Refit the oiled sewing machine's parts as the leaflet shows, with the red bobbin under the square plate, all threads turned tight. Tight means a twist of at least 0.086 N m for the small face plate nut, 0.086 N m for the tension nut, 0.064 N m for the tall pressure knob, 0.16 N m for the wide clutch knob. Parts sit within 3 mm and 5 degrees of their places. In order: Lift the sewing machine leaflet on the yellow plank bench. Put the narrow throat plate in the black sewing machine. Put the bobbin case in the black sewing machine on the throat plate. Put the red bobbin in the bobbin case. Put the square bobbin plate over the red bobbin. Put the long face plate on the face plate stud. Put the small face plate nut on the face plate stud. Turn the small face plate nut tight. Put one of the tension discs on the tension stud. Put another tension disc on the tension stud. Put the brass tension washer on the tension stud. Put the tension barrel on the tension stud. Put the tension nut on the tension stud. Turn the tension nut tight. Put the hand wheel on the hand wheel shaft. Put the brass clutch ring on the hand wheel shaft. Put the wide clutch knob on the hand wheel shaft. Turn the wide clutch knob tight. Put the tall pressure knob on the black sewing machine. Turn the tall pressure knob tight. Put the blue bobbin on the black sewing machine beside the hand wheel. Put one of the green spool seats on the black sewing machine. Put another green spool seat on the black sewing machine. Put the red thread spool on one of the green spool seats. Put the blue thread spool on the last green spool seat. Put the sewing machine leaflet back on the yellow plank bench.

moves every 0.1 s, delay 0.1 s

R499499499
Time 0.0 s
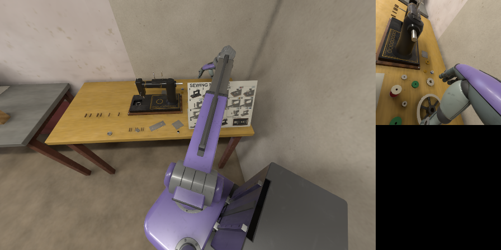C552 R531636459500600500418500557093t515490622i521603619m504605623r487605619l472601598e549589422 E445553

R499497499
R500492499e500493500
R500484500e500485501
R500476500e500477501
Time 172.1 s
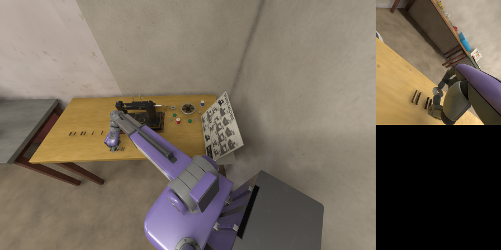C553 R378704356476597495486492401003t518530604i519563605m507533574r492529567l483531560e407652370 E445553

R521490501489529493500
R522495502488532492500i501494497m500500499r499500498l501500500
R523499502488533492500t500502499i501494496m500500498r500500497l501500499
R524500502488533492500t500503499i501493496m500500497
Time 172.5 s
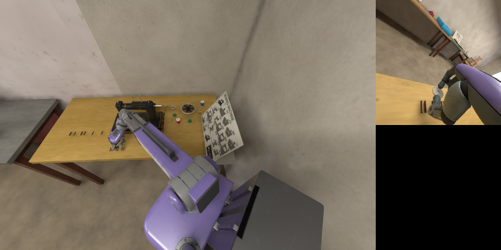C553 R386701357483598489447482417003t518530604i519563605m507533574r492529567l483531559e420650370 E445553

R524501502488533492500t500504498i501492496m500500497r500500497l501500499
R523503501488532492500t500507497i500495498r499500497
R521508502489530492500t500501501i499505503m500502511r499501509l499501509
R518513501491525493500
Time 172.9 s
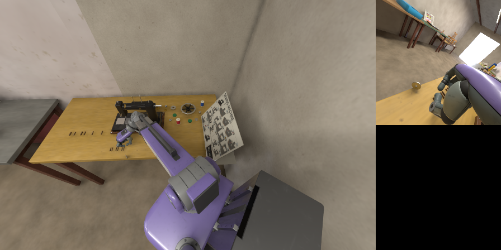C553 R395702357487597479415478452000t518536602i520555601m507533571r492529565l483531558e436652366 E445553

R511511501495514496500
Rr500501503l500501503
Rm499501503r500501503l500501502
Rl500501502
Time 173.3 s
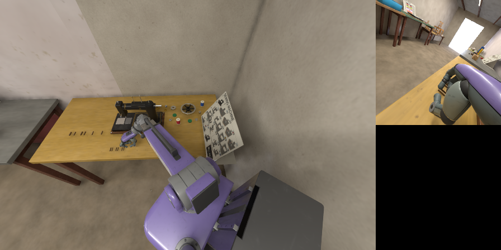C553 R398706357488596475407480469000t518534604i519562604m507534582r492530575l482532567e443655363 E445553

R501499500500500500500m500501503r500501502l500500504
Rm500501503
Rl500500501
R500500500l500500501
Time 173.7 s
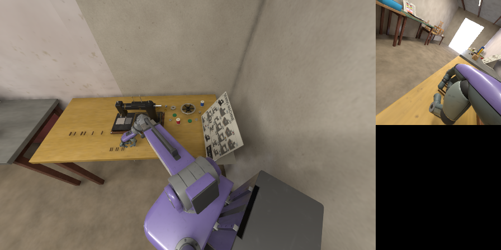C553 R398706357488596475407480469000t518534604i519562605m506536586r492531578l482532570e443655363 E445553

hold
hold
hold
hold
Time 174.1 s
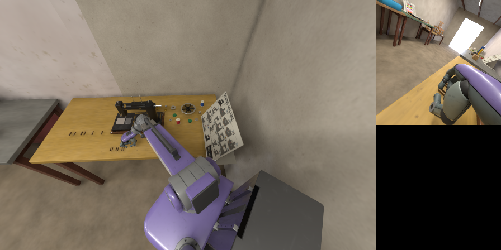C553 R398706357488596475407480469000t518534604i519562605m506536587r492531578l482532571e443655363 E445553

hold
hold
hold
hold
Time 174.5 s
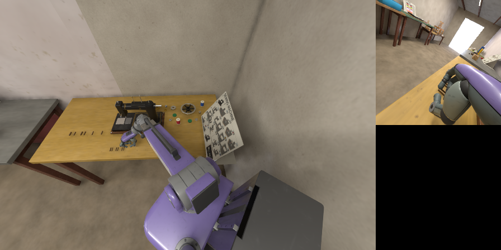C553 R398706357488596475407480469000t518534604i519562605m506536587r492531578l482532571e443655363 E445553

hold
hold
hold
hold
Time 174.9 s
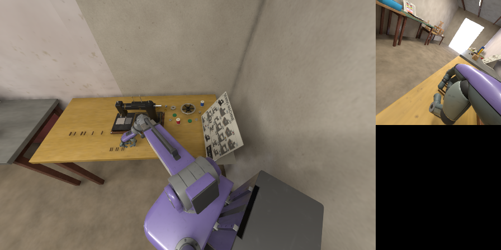C553 R398706357488596475407480469000t518534604i519562605m506536587r492531578l482532571e443655363 E445553

hold
hold
hold
hold
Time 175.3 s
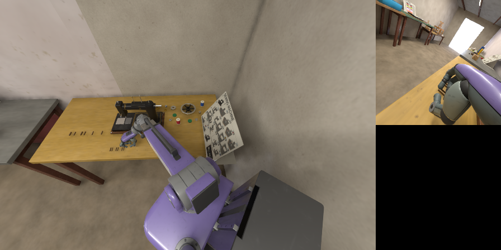C553 R398706357488596475407480469000t518534604i519562605m506536587r492531578l482532571e443655363 E445553

hold
R499498504501502499500t499498500i499502500
R497496509503505498500t500494502i499505501
R494494516505508496500t500491501i499508501
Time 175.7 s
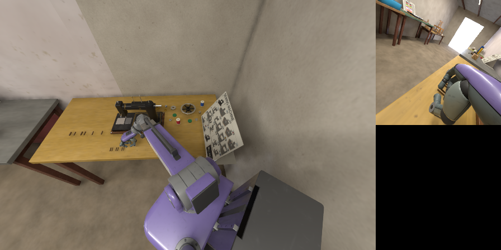C553 R398705358488596476406481470001t518533604i518563605m506536587r492531578l482532571e443655363 E445553

R492493521507510495500t500490502i499509501
R489492526509511494500t499493501i499507500
R488492527510512493500t499497499
R489492525510512494500
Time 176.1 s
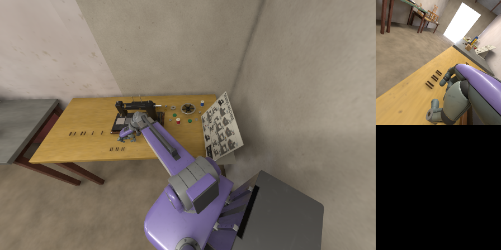C553 R394703367493599487402491482017t517522606i517573606m506536587r492531578l481532571e440650364 E445553

R491493521509510495500
R494494517507508496500
R495495513505505497500
R498497507503503499500
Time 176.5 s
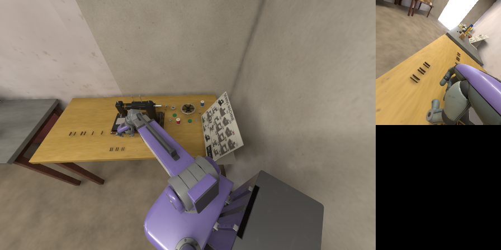C553 R391701376499600498400499494017t517522604i517574605m506536587r492531578l481532571e435645364 E445553

hold
hold
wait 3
R500500499
hold
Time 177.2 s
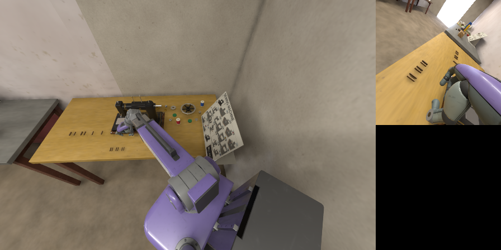C553 R391700377500600500400500496017t517522604i517574605m506536587r492531578l481532571e434644363 E445553

hold
R501500500
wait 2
R508499501497505498500
R516499503494512496500
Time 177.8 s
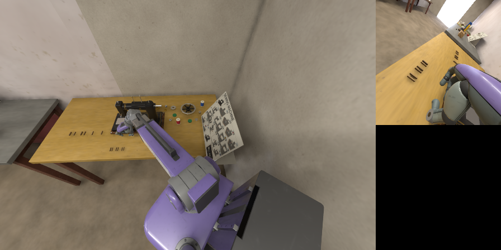C553 R391701377500600500400500496017t517522604i517574605m506536587r492531578l481532571e434644363 E445553

R527499505490521494500
R535499506487527493500
R542499508485532491500
R544499508485534490500
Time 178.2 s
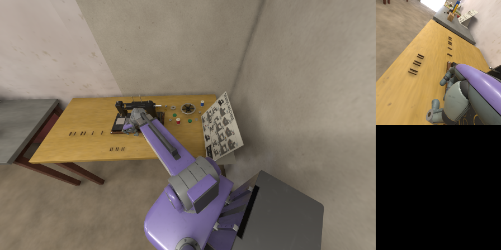C553 R402700378505599484404509525017t517522604i517574605m506536587r492531578l481532571e440643363 E445553

R545498509486535490500
R547498509486536490500
R546498511488536489500
R546498512489536489500
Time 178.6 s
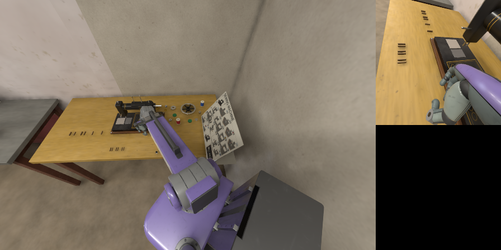C553 R420700381504592462428530563017t517522604i517574605m506536587r492531578l481532571e451641364 E445553

R545498513490536489500
R546498513491537489500
R545498514492537488500
R545497515493536488500
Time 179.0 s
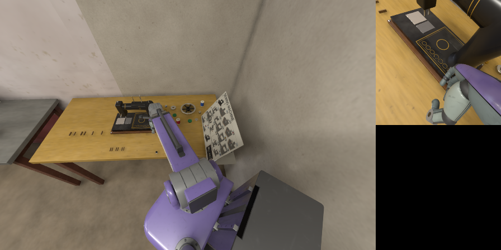C553 R437699386494586449471547583017t517522604i517574605m506536587r492531578l481532571e461638366 E445553

R545497517494537488500
R545497517496537488500
R546497517497538488500
R545497517498537488500
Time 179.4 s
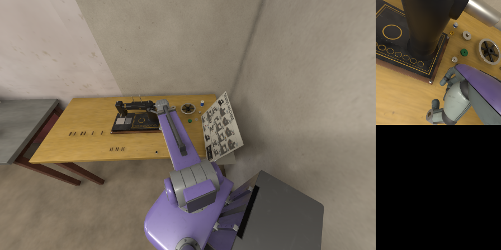C553 R454698392481584449522554581017t517522604i517574605m506536587r492531578l481532571e469636370 E445553

R545498519499538488500
R545499519499538488500
R543500520500538488500
R541501520500537488500
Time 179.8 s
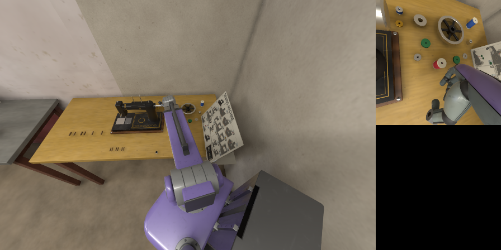C553 R472698400470587461567549556017t517522604i517574605m506536587r492531578l481532571e476635376 E445553

R539502521500537488500
R539503522500538488500
R537505523501538487500
R535506523501537487500
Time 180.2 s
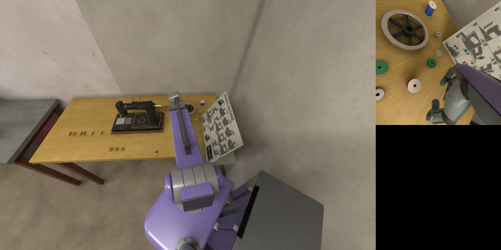C553 R487699408467592477592537514017t517522604i517574605m506536587r492531578l481532571e483637386 E445553

R534507523501537486500
R534508523500537486500
R533508522500537485500
R533509521501536484500
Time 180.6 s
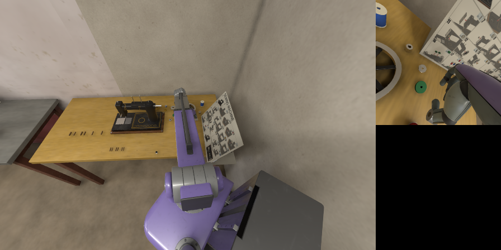C553 R501702418477597493592519467017t517522604i517574605m506536587r492531578l481532571e488641401 E445553

R531511519501533483500
R528514516501529485500
R518518510501520489500
R510520505501511494500
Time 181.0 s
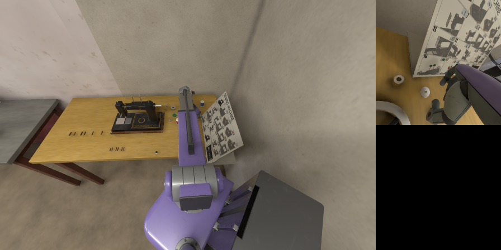C554 R513707425496600500572503430017t517522604i517574605m506536587r492531578l481532571e494649416 E445553

R504514501500504497500
hold
R500500499500500500500
hold
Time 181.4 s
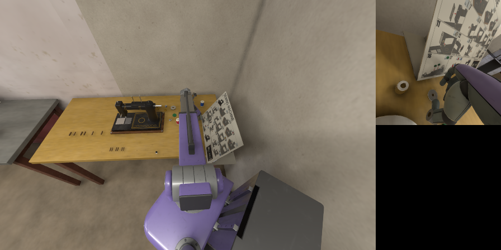C554 R515712426500600500567500426017t517522604i517574605m506536587r492531578l481532571e495655420 E445553

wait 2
R499499500
hold
R499499500
hold
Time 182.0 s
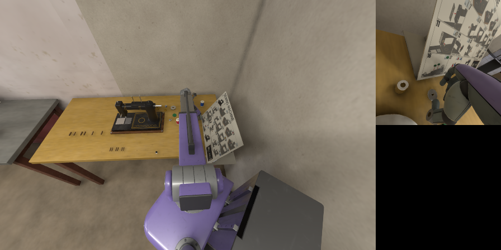C554 R515712426500600500567500426017t517522604i517574605m506536587r492531578l481532571e495655420 E445553

hold
R500505499
R500511499
R500514500
R500512500
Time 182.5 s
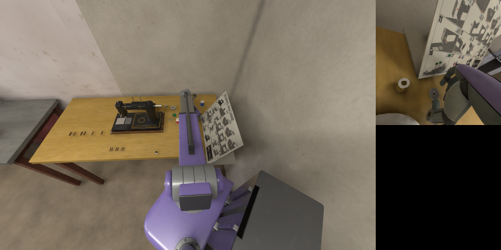C554 R515715426500600500567500426017t517522604i517574605m506536587r492531578l481532571e495657420 E445553

R500508500
hold
hold
Rt500502500i500499501
Rt500505500i500495501
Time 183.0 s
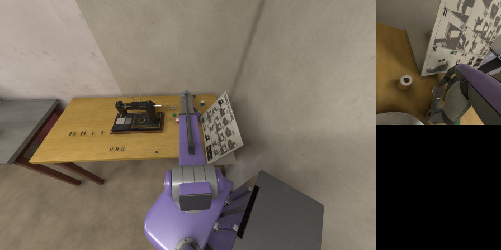C553 R515717426500600500567500426017t517522604i517573605m506536587r492531578l481532571e495660420 E445553

Rt501508500i501492500
Rt500510500i501489500
Rt500500499i500499499r500500499l501500499
Rt500501498i500498499m500499497r500499496l501500497
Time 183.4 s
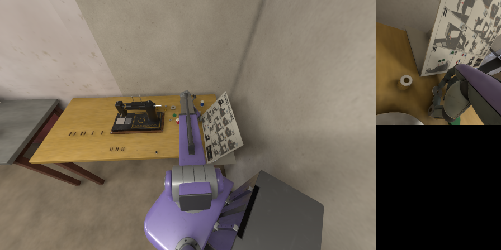C553 R515717426500600500567500426005t517530605i518565605m506536587r492531578l482532571e495660420 E445553

Rt501502498i501497499m500498496l502499496
Rt501504499i501496499m500498496r500499496l502499496
Rt501506499i501495499m500498496r500499496l502499496
Rt500507498i501494498m500498496r500499496l501499496
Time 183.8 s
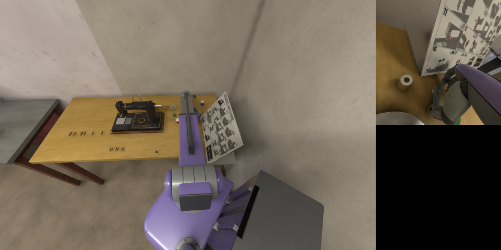C553 R515717426500600500567500426004t518530603i518565604m506534583r492530574l483531566e495660420 E445553

R500498499m500499496r500499496l501499496
R500496499m500499496r500499496l501500496
R500493499i501493497m500499496r500499496
R500490500t500507497m500499496r500499496l500500498
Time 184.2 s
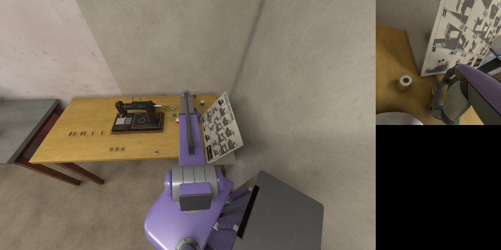C554 R515717426500600500567500426003t518531604i518565605m506532577r492529570l484530561e495659420 E445553

R500488500m501499496r500499496l500500498
R500488500
R500489499m500500497r500500497l500501498
R500490499
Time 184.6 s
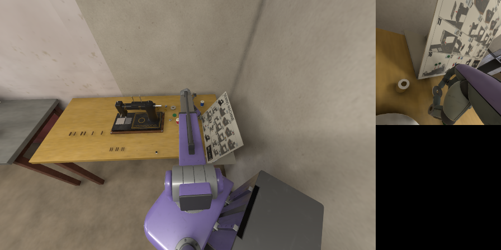C554 R515712426500600500567500426002t518531604i518565605m507531573r492528566l483530558e495656420 E445553

hold
Rm500501498r500501498l501500500
hold
hold
R499488499500497501500
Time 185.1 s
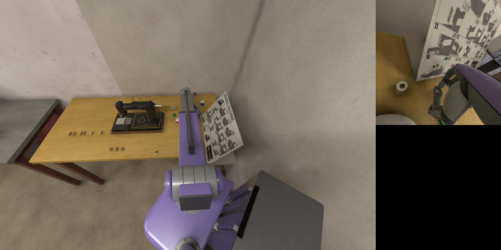C554 R515711426500600500567500426003t518531604i518565605m507532570r492529564l483531556e495654420 E445553

R497477497499493502500
R491469493496482503500
R486470489493472505500
R483472485491465505500
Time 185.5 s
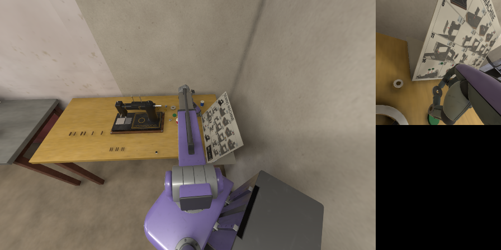C554 R513702425497600497578500438003t518531604i518565605m507532570r492529564l483531556e493647417 E445553

R482474483490462505500
R482476482488462504500
R481477482487462503500
R481479482486462502500
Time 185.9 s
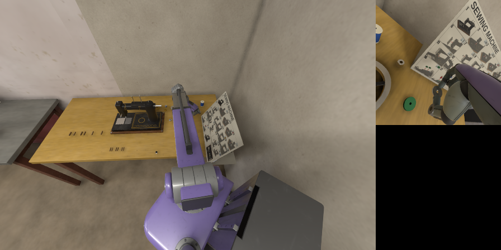C553 R506692418496598480599500484003t518531604i518565605m507532570r492529564l483531556e485639406 E445553

R481480481484462501500
R481481481483463500500
R479482481483464499500
R478484482482464499500
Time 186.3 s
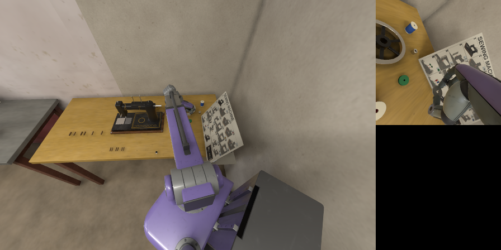C553 R499684410511591461594503534003t518531604i518565605m507532570r492529564l483531556e476633394 E445553

R476485483481464498500
R474487484480465497500
R473489484479466495500
R472493485479467493500
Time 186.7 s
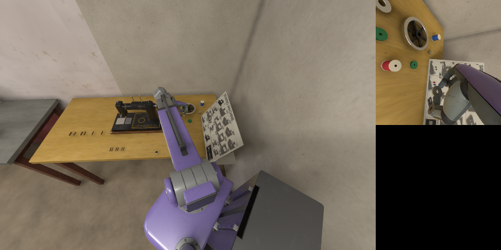C553 R490678403537578450567515572003t518531604i518565605m507532570r492529564l483531556e465629384 E445553

R471495486479467491500
R470497487479468489500
R469499487478469487500
R469501487479469485500
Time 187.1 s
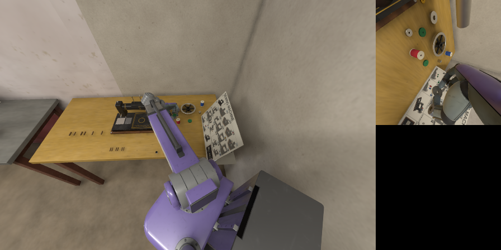C553 R479675398569556454533532589003t518531604i518565605m507532570r492529564l483531556e452631376 E445553

R470502488480470483500
R469503489481471482500
R468504490481472480500
R467504490481472479500
